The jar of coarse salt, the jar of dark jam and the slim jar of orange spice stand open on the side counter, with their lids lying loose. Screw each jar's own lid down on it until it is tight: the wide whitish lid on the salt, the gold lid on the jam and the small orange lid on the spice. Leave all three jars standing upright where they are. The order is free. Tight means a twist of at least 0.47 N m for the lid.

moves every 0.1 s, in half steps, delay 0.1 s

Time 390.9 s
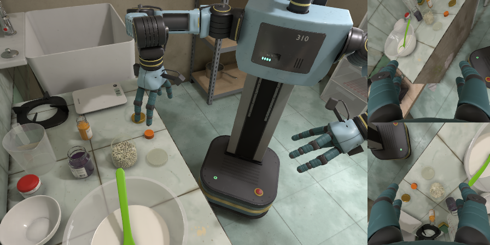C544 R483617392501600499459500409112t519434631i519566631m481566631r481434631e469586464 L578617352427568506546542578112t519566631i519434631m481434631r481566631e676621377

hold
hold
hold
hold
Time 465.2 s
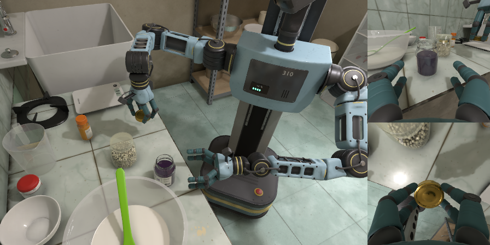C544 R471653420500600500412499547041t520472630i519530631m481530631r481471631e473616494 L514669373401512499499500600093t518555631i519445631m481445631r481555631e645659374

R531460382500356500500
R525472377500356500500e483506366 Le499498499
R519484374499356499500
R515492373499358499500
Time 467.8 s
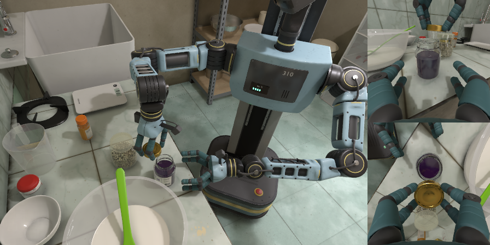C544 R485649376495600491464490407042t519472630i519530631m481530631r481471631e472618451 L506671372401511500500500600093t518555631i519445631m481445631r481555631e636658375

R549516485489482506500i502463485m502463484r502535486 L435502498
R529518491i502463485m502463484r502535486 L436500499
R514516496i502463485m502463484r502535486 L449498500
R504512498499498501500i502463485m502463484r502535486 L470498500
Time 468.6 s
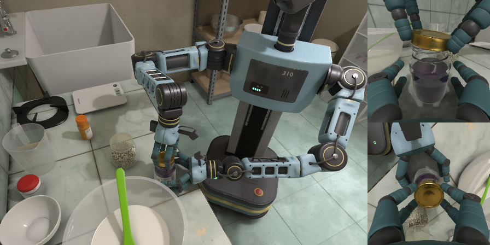C544 R492653372493599485474483405042t519472630i519530631m481530631r481471631e472620450 L493671371401512500500500600093t518555631i519445631m481445631r481555631e623654376

R500506494514500494500t499522493i502463485m502463484r502535486
R498508496523500489500i502464485m502463484r502535486
R501506496526500489500i502464485m502463484r502535486
R501504499519500490500i502464485m502463484r502535486
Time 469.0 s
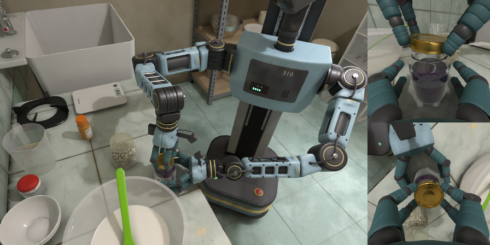C544 R492655372497600494473493404041t519472630i519530631m481530631r481470631e474620445 L493671371401512499500500600093t518555631i519445631m481445631r481555631e623654377

Ri502464485m502463484r502535486
R501498501503500500500i502464485m502463484r502535486
Ri502464485m502463484r502535486
Ri502464485m502463484r502535486
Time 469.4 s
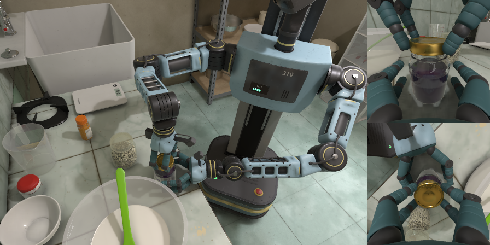C544 R492655371500600500473500404042t519472630i519530631m481530631r481471631e475620443 L493671371401512499500500600093t518555631i519445631m481445631r481555631e623654377

Ri502464485m502463484r502535486 Lt500495500i500506500m500504500r500496500
Ri502464485m502463484r502535486
Ri502464485m502463484r503535486 Lt500495500i500506500m500504500r500496500
Ri503464485m502463484r503535486 Lt500495500i500506500m500504500r500496500
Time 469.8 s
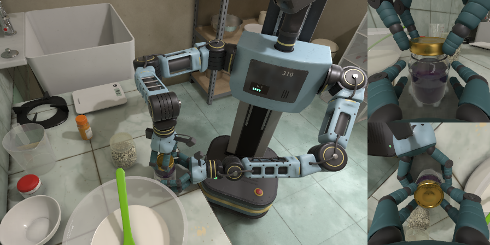C544 R492655371500600500474500404042t519472630i519530631m481530631r481471631e475620443 L493671371401512499500500600084t518550631i519450631m481448631r481552631e623654377

Ri503464485m503463484r503535486 Lt500495500i500506500m500504500r500496500
Ri503464485m503463484r503535486 Lt500495500i500506500m500504500r500496500
Ri503464485m503463484r503535486 Lt500495500i500506500m500504500r500496500
Ri503464485m503463484r503535486 Lt500495500i500506500m500505500r500496500
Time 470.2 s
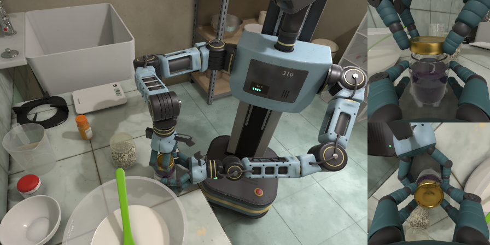C544 R492655371500600500474500404042t519472630i519530631m481530631r481471631e475620443 L493671371401512499500500600071t518544631i519457631m481453631r481547631e623654377

Ri503464485m503463484r503535486 Lt500495500i500506500m500505500r500495500
Ri503464485m503463484r503535486 Lt500495500i500501500m500505500
Ri503464485m503463484r503535486 Lt501500500m500505500r500495500
Ri503464485m503463484r503535486 Lt500501500m500505500r500495500
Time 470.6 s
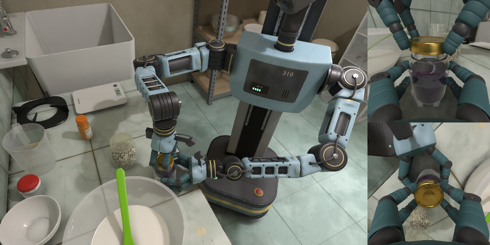C544 R492655371500600500474500404042t519472630i519530631m481530631r481471631e475620443 L493671371401512499500500600068t519541631i519458631m481458631r481543631e623654377

Ri503464485m503463484r503535486 Li500501500m500505500r500495500
Ri503464485m503463484r503535486 Lt500494500i500508500m500507500r500493500
Ri503464485m503463484r503535486 Lt500483498i500524497m500523497r500477497
Ri503464485m503463484r503535486 Lt500474495i500538491m500537491r500463491
Ri503464485m503463484r503535486 Lt500473494i500541489m500540488r500460489
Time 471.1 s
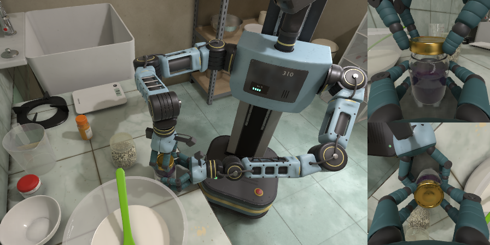C544 R492655371500600500474500404042t519472630i519530631m481530631r481471631e475620443 L493671371401512500500500600064t519539631i519459631m481460631r481540631e623654377

Rt498522493i503464485m503463484r503535486 Lt500474495
Ri503464485m503463484r503535486 Lt500475495
Ri503464484m503463484r503535485
Ri503464484m503463484r503535485
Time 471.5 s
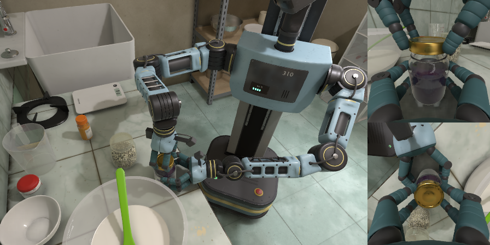C544 R492655371500600500474500404042t518472630i519530631m481530631r481471631e475620443 L493671371401512499500500600063t519539630i519459631m481460631r481539631e623654376

Ri503464485m503463484r503535486
Ri503464485m503463484r503535486
R501502501i503464485m503463484r503535486
R501508501i503464485m503463484r503535486
R501510501500524500500i503464485m503463484r503535486
R501510501500568500500i503464485m503463484r503535486
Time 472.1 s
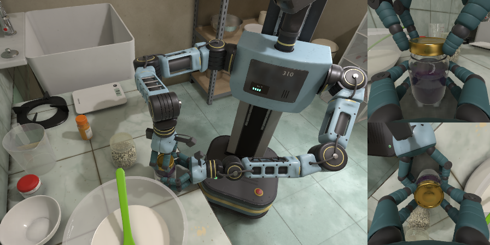C544 R492655371500600500471500404042t518472630i519530631m481530631r481471631e475620443 L493671371401512499500501600063t519539630i519460631m481460631r481539631e623654376

R500508500500608500500i503464485m503463484r503535486
R499506501500632500500i503464485m503463484r503535486
R499506501500642500500i503464485m503463484r503535486
R499504501500644500500i503464485m503463484r503535486
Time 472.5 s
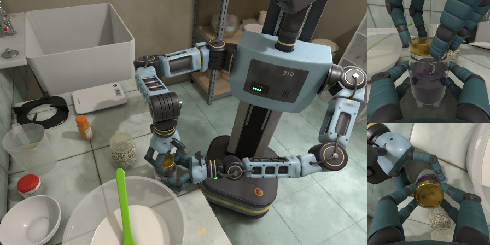C544 R492655371500600500418500442042t518471630i519530631m481530631r481471631e475621443 L493671371401512500500501600063t519539630i519460631m481460631r481539631e623654376

R499504501500646500500i503464485m503463484r503535486
R499504501500646500500i503464485m503463484r503535486
R500504503500646500500t500522493i503464485m503463484r503535486
R500504503500644500500i503464485m503463484r503535485
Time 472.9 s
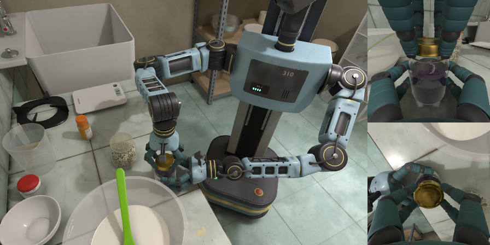C544 R492655371500600500402501521042t518471630i519530631m481530631r481470631e475621443 L493671371401512500500501600063t519539630i519460631m481460631r481539631e623654376

R500504503501644501500i503464485m503463484r503535485
R501504501501644501500i503464485m503463484r503536485
R501504501501646501500i503465485m503464484r503536485
R501504501500646500500i503465485m503464484r503536485
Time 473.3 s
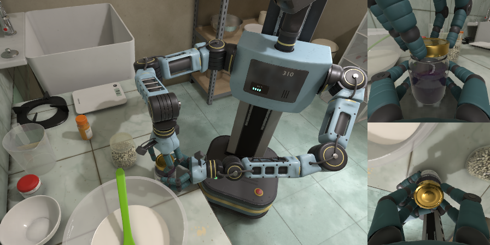C544 R492656371500600500448500586042t519471630i519529630m481530631r481470631e475622443 L493671371401512500500501600063t519539630i519460631m481460631r481539631e623654376

R500504503500646500500i503465485m503464484r503536485
R500504503500644500500i503465486m503464485r503536486
R501504501501644501500i503465486m503464485r503536486
R501504501501646501500i503465486m503464485r503536486
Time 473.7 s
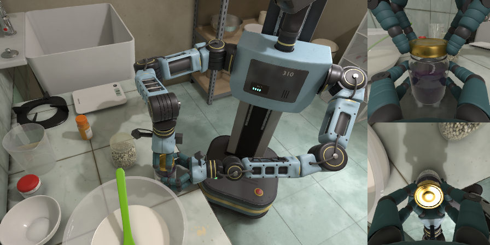C544 R492656371501600500527500596042t519471630i519529630m481530631r481470631e475623443 L493671371401512500500501600063t519539630i519460631m481460631r481539631e623654376

R501504501501646501500i503465485m503464484r503536485
R501504501500646500500i503465485m503464484r503536485
R501504501500644500500i503465485m503464484r503536485
R501504501500644500500i503465486m503464485r503536486
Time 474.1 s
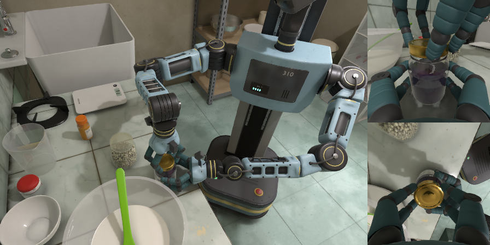C544 R492656371500600500589500545042t519471630i519529630m481530631r481470631e475624443 L493671371401512500500500600063t519539630i519459631m481460631r481539631e623654376

R500504500501636501500i503465486m503464485r503536486
R500504500501618501500i503465485m503464484r503536485
R500504500500594500500i503465485m503464484r503536485
R500504500500568500500i503465485m503464484r503536485
